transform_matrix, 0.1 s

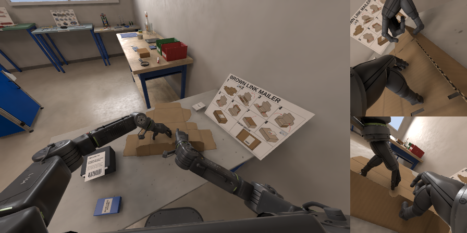R 464 -37 58, 35 13 -93, 93 -12 34, 28, tips 13 12 90, 13 68 91, 5 37 62, -8 33 56, -18 32 50. L 515 45 13, 1 -2 -100, -10 99 -2, 81, tips 13 8 103, 18 -89 104, 3 -90 105, -11 -90 102, -24 -88 86. Base. Camera 130 -6 610, 68 -5 -74, -7 -100 0
right matrix: 0.068 0.934 0.351 0.464 0.985 -0.119 0.127 -0.037 0.161 0.337 -0.928 0.058; gripper: 0.028; thumb: 0.013 0.012 0.090; index: 0.013 0.068 0.091; middle: 0.005 0.037 0.062; ring: -0.008 0.033 0.056; little: -0.018 0.032 0.050
left matrix: -0.994 -0.105 0.012 0.515 -0.105 0.994 -0.023 0.045 -0.009 -0.024 -1.000 0.013; gripper: 0.081; thumb: 0.013 0.008 0.103; index: 0.018 -0.089 0.104; middle: 0.003 -0.090 0.105; ring: -0.011 -0.090 0.102; little: -0.024 -0.088 0.086
base: 0.000 0.000 0.000

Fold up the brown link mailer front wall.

right matrix: 0.068 0.933 0.354 0.484 0.985 -0.120 0.126 -0.037 0.160 0.340 -0.927 0.046; gripper: 0.026; thumb: 0.013 0.012 0.089; index: 0.013 0.067 0.091; ring: -0.008 0.034 0.056; little: -0.017 0.032 0.049
left matrix: -0.995 -0.099 -0.001 0.512 -0.099 0.995 -0.002 0.047 0.001 -0.001 -1.000 0.005; gripper: 0.070; thumb: 0.013 0.006 0.104; middle: 0.006 -0.078 0.107; little: -0.023 -0.088 0.086
